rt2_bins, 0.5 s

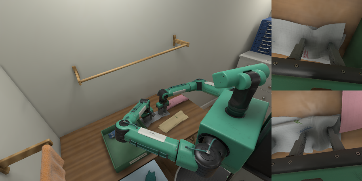R 554 -108 797, 3 7 -100, -31 -95 -7, 54. L 596 41 797, -2 -7 -100, 31 95 -7, 54. Base. Camera 29 605 1730, 61 -52 -60, -71 -69 -13

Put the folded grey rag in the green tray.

0 126 123 128 128 128 128 116 129 132 128 129 128 128 115 128 128 128
